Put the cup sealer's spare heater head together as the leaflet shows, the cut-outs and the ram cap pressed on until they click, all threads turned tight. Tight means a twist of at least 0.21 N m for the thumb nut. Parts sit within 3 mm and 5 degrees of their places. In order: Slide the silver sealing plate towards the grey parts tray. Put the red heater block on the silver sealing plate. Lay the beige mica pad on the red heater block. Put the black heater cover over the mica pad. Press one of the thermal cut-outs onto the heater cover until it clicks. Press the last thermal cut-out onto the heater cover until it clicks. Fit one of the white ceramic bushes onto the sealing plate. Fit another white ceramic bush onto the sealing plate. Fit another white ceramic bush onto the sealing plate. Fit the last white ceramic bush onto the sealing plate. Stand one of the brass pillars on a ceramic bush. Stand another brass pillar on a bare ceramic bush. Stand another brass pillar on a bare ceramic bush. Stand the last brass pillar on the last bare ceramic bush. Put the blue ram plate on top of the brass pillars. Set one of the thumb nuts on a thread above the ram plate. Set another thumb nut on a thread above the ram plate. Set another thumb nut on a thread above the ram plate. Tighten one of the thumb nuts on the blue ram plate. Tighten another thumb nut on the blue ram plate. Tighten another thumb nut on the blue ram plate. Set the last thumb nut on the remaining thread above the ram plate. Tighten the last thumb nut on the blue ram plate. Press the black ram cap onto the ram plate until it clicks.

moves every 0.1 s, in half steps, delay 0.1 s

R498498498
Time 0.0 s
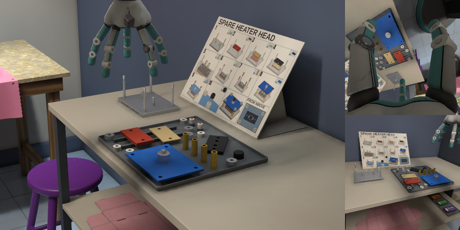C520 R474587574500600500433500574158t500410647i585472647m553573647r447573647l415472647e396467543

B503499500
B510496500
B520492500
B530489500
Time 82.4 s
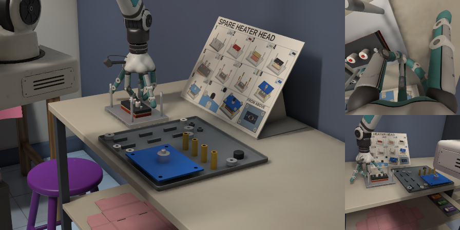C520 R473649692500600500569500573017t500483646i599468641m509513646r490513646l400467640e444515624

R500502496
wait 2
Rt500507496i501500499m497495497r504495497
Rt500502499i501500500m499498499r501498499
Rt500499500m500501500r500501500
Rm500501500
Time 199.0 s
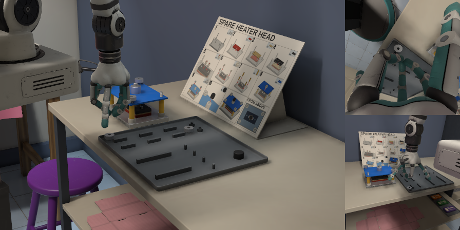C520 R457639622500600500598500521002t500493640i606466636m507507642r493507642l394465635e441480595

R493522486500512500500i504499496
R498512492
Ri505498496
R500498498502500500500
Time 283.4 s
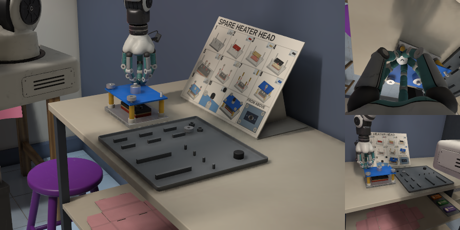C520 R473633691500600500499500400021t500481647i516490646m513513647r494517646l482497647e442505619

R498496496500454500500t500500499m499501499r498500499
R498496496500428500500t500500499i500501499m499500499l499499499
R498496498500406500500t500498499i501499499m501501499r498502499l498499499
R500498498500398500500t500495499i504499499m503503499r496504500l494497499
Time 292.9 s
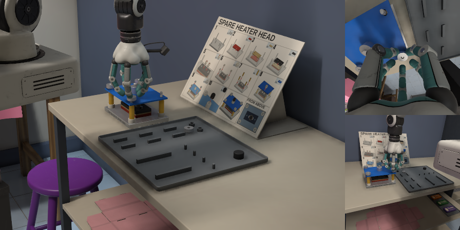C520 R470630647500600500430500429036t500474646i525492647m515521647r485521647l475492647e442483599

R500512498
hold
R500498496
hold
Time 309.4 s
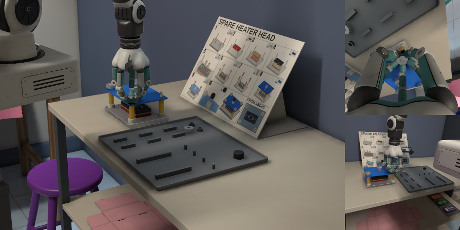C520 R470633647500600500456500590021t500481646i518494646m511514646r490515646l481496646e443484600

R500496496500608500500
R500496494500610502500
R498496494500610502500
R498496494500608500500
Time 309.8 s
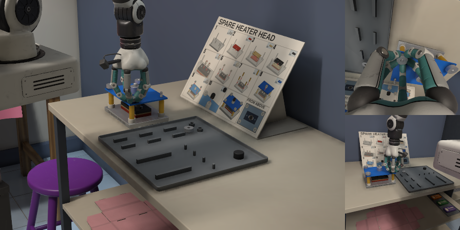C520 R470633647500600500535500594021t500481646i518494646m511514646r490516646l481496646e443484600

R498496494500608500500
R498496494500608500500
R498496494500608502500
R498496496500608502500
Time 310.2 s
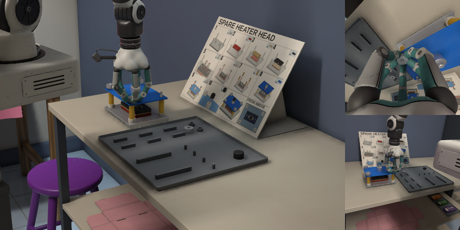C520 R470633647500600500592500540021t500482646i518494646m511515646r490516646l482496646e443484600

R498496496500610500500
R498496496500608500500
R498496496500608500500i486503493m489490492l515500493
R498496496500608500500
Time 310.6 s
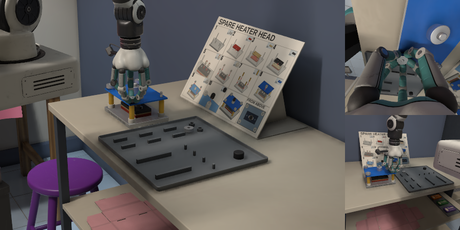C520 R470633647500600500592500462021t500481646i518494646m511515646r490516646l482496646e443484600

R498496496500608500500
R498496496500608500500
R498496496500610500500
R498496496500610500500
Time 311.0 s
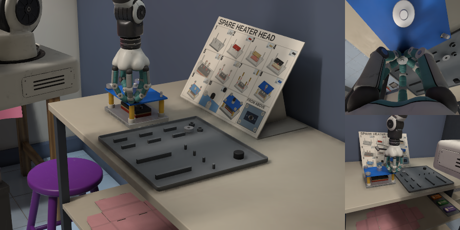C520 R470633647500600500537500407021t500481646i518493646m511515646r490516646l482496646e443484600

R498496496502608500500
R498496496502600500500
R498496496500564500500
R498496498
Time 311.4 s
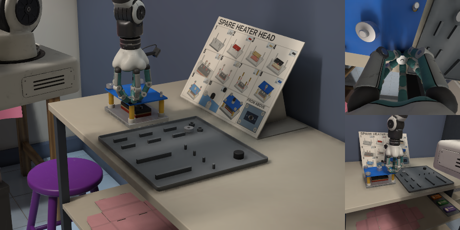C520 R470633647500600500471500404021t500481646i518493646m511514646r490515646l482495646e443484600

R498496498500504500500t500511494i486505492r509489492l514502492
hold
hold
Rt500508496i490504495m492493495r506491495l511501495
R498496498500492500500t500503499i496501499m497498499r502497499l504500499
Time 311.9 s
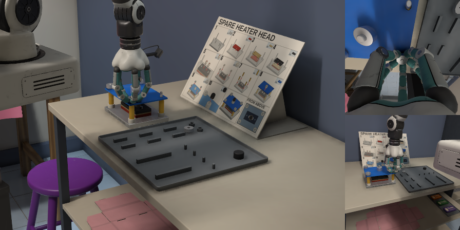C520 R470633647500600500469500405021t500481646i518493646m511514646r490515646l482495646e443484600

R498496498500474500500t500499500i500499500m500501500r499500500l499500500
R498496498500452500500i500499500
R498498498500424500500t500499499i500500499m500500499r500501499
R500498498500404500500i500500499m500500499r500501499l499500499
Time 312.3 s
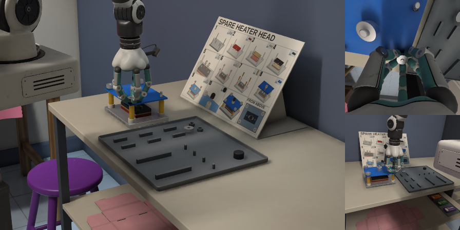C520 R470633647500600500493500400025t500479646i521493647m512516646r488516646l481495646e442484600

R500498498500394500500t500497499i502499499m502502499r499503499l497499500
R500498498500392500500t500496500i503498499m503502499r498503500l496498500
R500498498500394500500t500498500i503498499
R500498496500394500500i502499500m502501500l498499500
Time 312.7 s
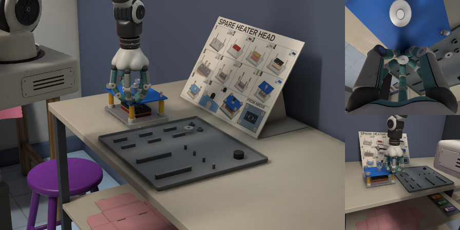C520 R470633647500600500565500424030t500475646i523492646m513518645r488519646l478494646e442484600

R500498496500394500500t500500501i501500501m501502501r499501501
R500498498500394500500r498501501l499499501
R500498498500392500500t500499501
R500498498500392500500i500501500
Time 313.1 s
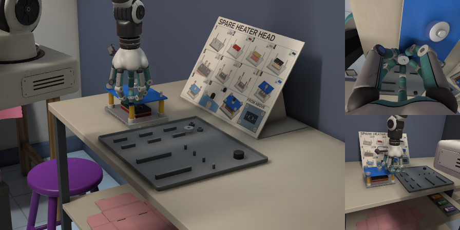C520 R470633647500600500600500493033t500475647i524491647m515520646r486520646l476493647e442484600

R500498498500394500500
R500498498500394500500
R500498496500394500500
R500498496500394500500
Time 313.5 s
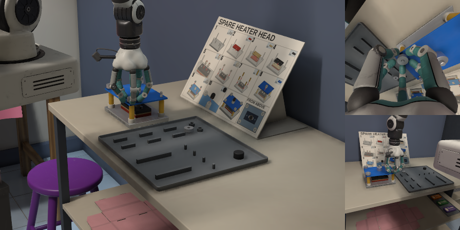C520 R470633647500600500575500566034t500475647i524492647m515520646r485520647l476493647e442484600

R500498498500394500500
R500498498500394500500
R500498498500392500500
R500498498500392500500
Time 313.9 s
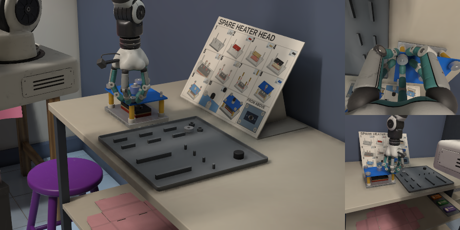C520 R470633647500600500506500600034t500475647i524492647m515520646r485520647l476493647e443484600

R500498498500394500500
R500498496500394500500
R500498496500394500500
R500498496500394500500
